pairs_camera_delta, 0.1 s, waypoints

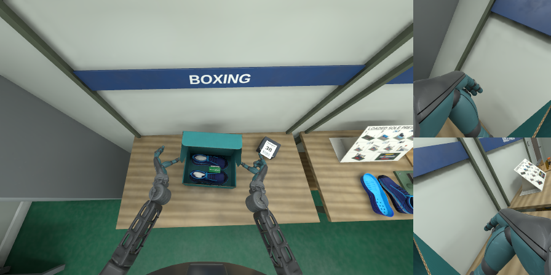R 238 114 736, -35 -58 74, 92 -35 16, 73, tips 15 -14 122, 15 103 124, 6 43 74, -10 40 66. L -197 84 746, 46 -53 71, 86 46 -21, 96, tips 15 15 122, 21 -100 126, 4 -104 125, -13 -105 122. Base. Head 0 66. Camera 977, 0 -41 -91

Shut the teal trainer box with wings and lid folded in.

R: position x=-24 y=-5 z=+2 rotation rx=+0.0 ry=-2.2 rz=-5.1 grip=+5 thumb thumb_x=+1 thumb_y=-5 thumb_z=-2 index index_x=+0 index_y=+1 index_z=+0 middle middle_x=+0 middle_y=+0 middle_z=+0 ring ring_x=+0 ring_y=+0 ring_z=+0 | L: position x=+24 y=-2 z=+0 rotation rx=+0.3 ry=+2.4 rz=+5.1 thumb thumb_x=+1 thumb_y=+5 thumb_z=-2 index index_x=+0 index_y=-4 index_z=-1 middle middle_x=+0 middle_y=-1 middle_z=+0 ring ring_x=+0 ring_y=-1 ring_z=+0 | base forward=+0 left=+0 turn_left=+0.0
